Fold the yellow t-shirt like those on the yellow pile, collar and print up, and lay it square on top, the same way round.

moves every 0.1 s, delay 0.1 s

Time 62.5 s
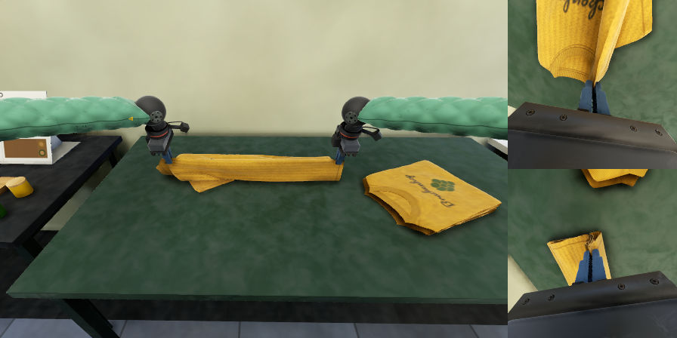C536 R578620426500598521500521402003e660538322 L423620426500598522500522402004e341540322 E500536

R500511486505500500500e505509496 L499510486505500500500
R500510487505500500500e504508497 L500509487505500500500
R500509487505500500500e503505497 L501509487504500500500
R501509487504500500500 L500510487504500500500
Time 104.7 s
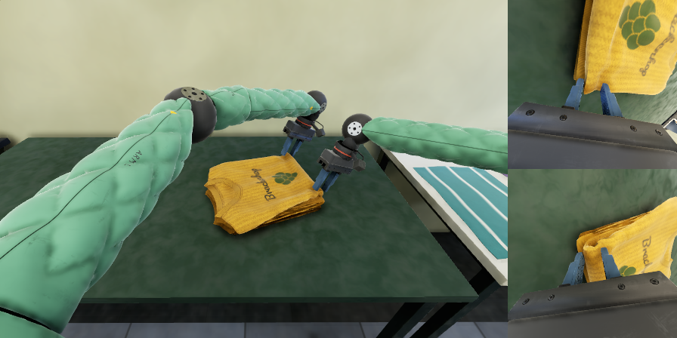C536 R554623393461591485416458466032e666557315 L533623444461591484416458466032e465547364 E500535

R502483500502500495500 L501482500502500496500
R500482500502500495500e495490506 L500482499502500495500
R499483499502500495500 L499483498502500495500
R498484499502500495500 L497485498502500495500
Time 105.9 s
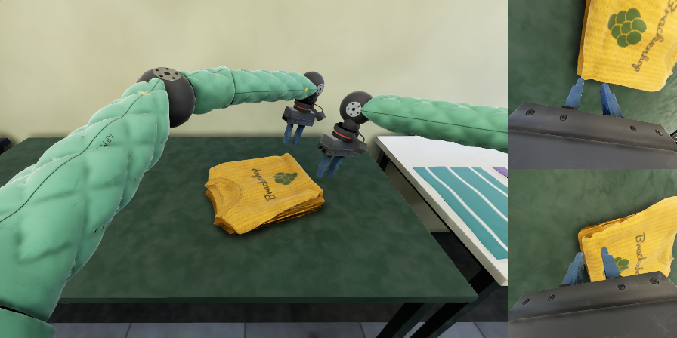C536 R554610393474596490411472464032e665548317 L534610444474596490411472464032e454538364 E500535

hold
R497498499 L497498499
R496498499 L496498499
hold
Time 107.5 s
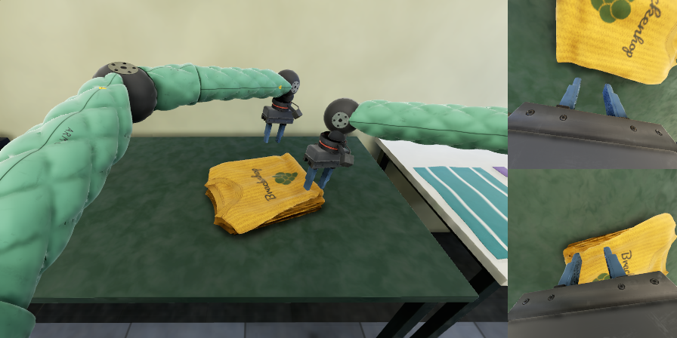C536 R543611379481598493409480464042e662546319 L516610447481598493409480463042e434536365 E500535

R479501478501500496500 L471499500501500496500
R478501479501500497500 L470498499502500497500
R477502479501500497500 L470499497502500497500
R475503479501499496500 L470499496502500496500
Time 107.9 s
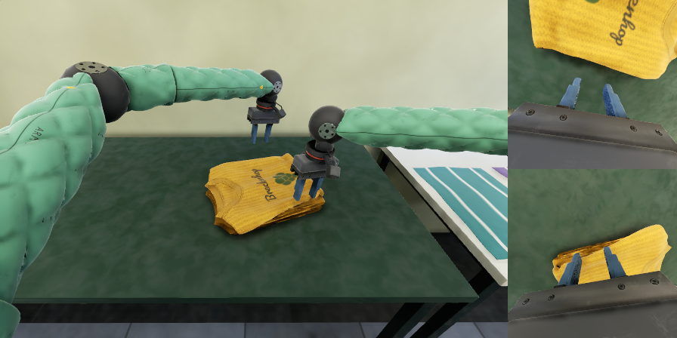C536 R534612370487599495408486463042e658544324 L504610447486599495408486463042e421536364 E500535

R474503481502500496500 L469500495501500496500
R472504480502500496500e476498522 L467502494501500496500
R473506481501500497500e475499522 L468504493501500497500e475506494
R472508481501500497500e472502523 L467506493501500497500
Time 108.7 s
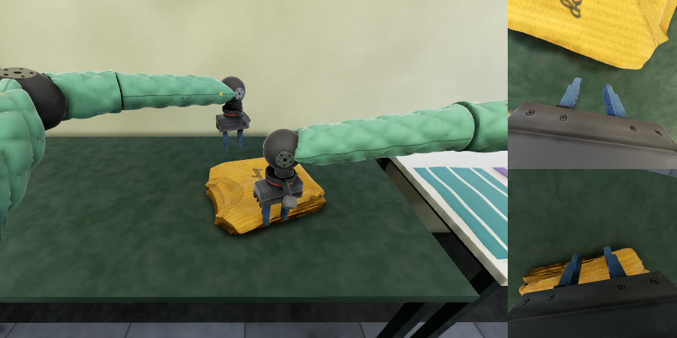C536 R513619355497600499407497463042e639542341 L479615443496600499407496462042e392537357 E500535

R482513490501500498500 L480512494501500498500
R486515492 L483512495501500498500
R489519494 L487515495
R491521495 L491518495
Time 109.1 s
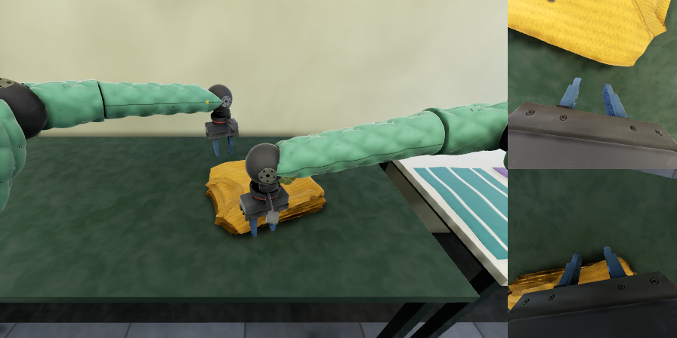C536 R506626352500600500407500463042e630544348 L471620441500600500407500462042e383540353 E500535

R492522496e489514507 L493520496
R494520497 L494518496e503513503
R496511498 L496510497e506506504
L499500499e507503504
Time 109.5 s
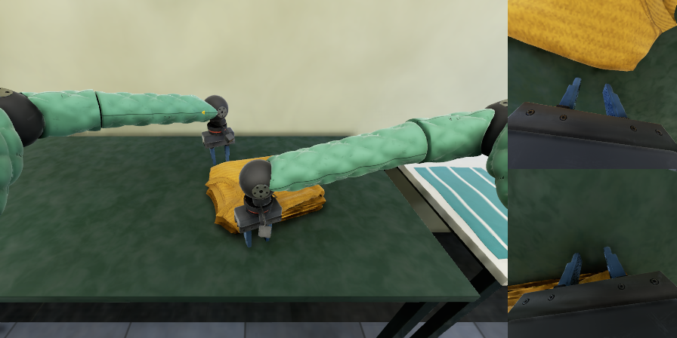C536 R503635351500600500407499463042e625549350 L468629439500600500407500463042e380545352 E500535

R501500498 Le507507504
hold
hold
hold
R501499500 L501499499
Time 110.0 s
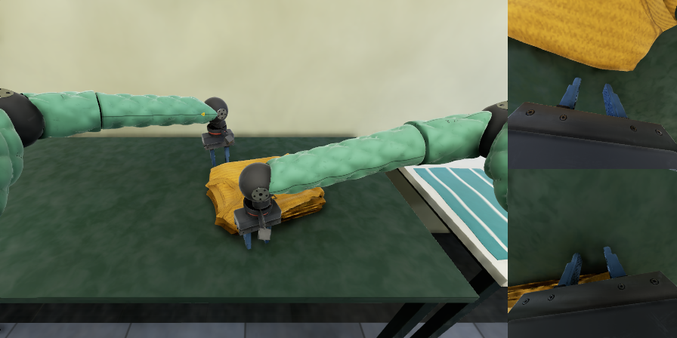C536 R503636351499600500407499463042e625550351 L468630440500600500407500463042e380544352 E500535

R502499500 L503499499
hold
R501499499
hold
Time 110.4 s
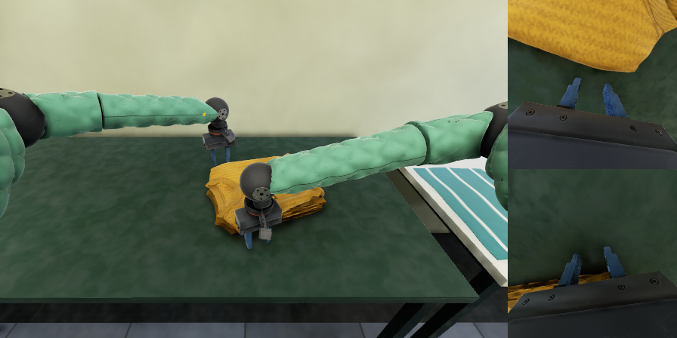C536 R503636351499600500407499463042e625550350 L468630440500600500407500463042e380544352 E500535

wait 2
R499499502 L501498498
R498499504 L502498496
R498499504 L502498495
R498498504 L501498495
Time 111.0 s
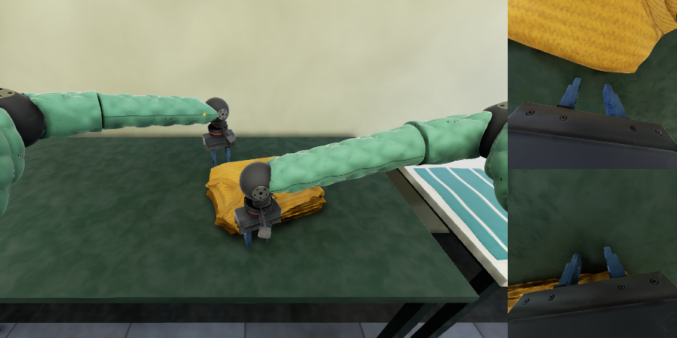C536 R503636352499600500407499463042e625550351 L469630439500600500407500463042e380544352 E500535

R498498504 L502498495
R498499504 L502499494
R498499505 L502499494
R498498505 L502498494
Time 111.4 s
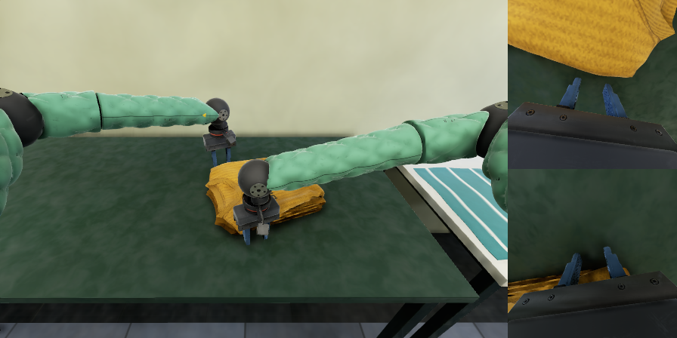C536 R502636354499600500407499463042e624550351 L469630437500600500407500463042e380544352 E500535

R498498504 L503498494
R498499504 L503499494
R498499504 L503499494
R498498504 L502499494
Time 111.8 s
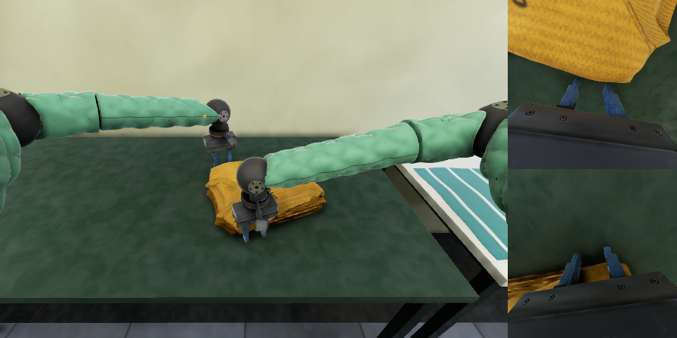C536 R501636357499600500407499463042e623550352 L470630435500600500407500463042e379544351 E500535

R498498504 L502498493
R499499503 L502498493
R499499502 L503498494
R499498502 L503499494
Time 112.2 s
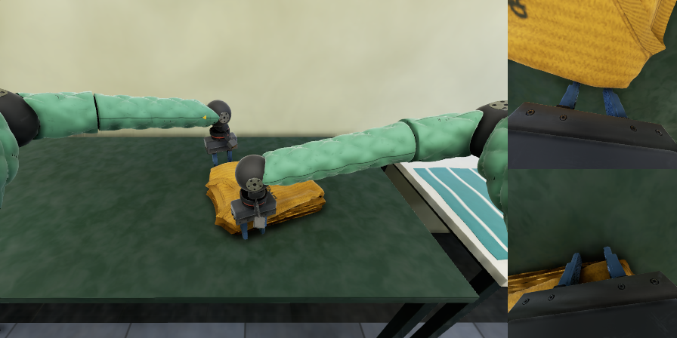C536 R500636358499600500407499463042e622550352 L471630433500600500407500463042e378544351 E500535

R499497503 L503499493
R499495502 L502499493
R499494501 L502499494
R500493501 L502499495
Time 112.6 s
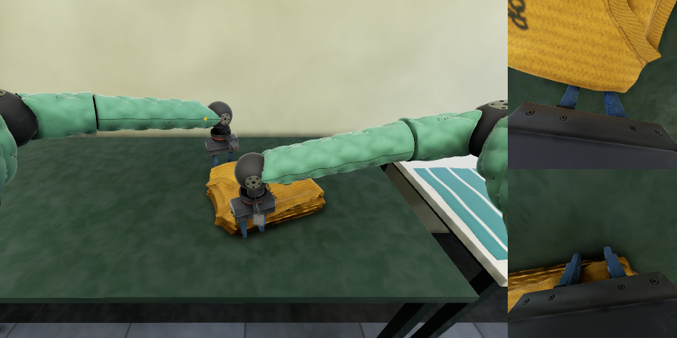C536 R500635360499600500407499463042e622550352 L472630430500600500407500463042e378544351 E500535

R500493500 L502500495
R500494501 L502500494
R499496502 L502499493
R498496503 L502499494
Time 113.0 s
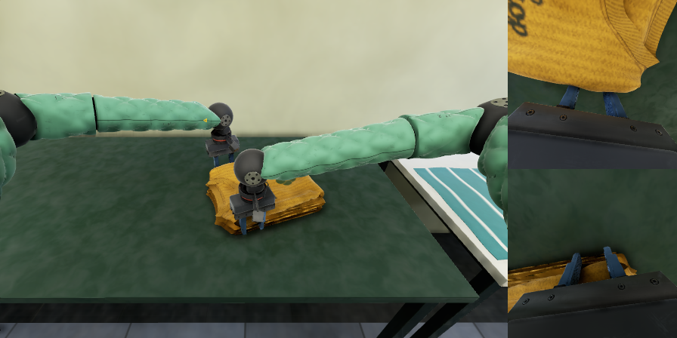C536 R499633360499600500407499463042e622549352 L473631429500600500407500463042e377544351 E500535

R501499499 L500499500
hold
hold
hold
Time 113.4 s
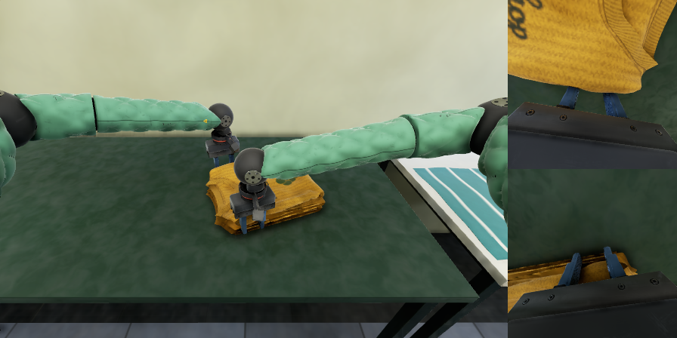C536 R500632361500600500407499463042e622549352 L473631428500600500407500463042e377544351 E500535

hold
hold
hold
L501498499
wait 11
R500500497 L500500501
R501501495 L499502503
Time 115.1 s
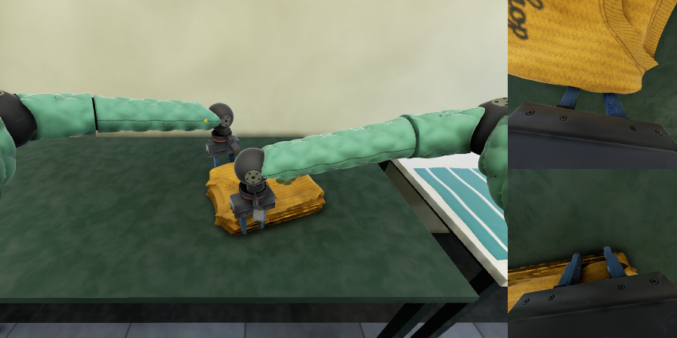C536 R500632361499600500407499463042e622549352 L473631428500600500407500463042e377544351 E500535

R502502494500500499500 L498504504
R502503493 L497503505
R502502492 L496503507
R503500492 L496503508
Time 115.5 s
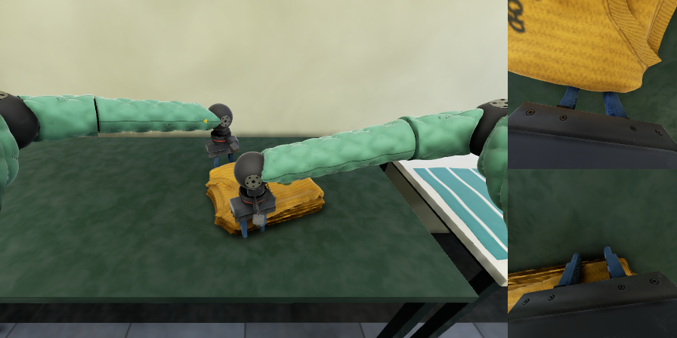C536 R500634358500600500407500463042e622550352 L472632431500600500407500463042e378545351 E500535

R503499491 L497501508
R503498490501500500500 L497497508
R504498489 L497496508
R504498490 L497497508
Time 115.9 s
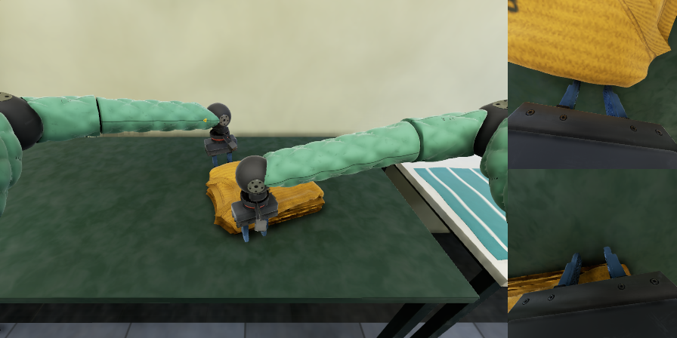C536 R501634354500600501407500463042e623550351 L470633434500600500407500463042e379546351 E500535

R504498492 L498498507
R503498494 L498498505
R502498496 L499498503
hold
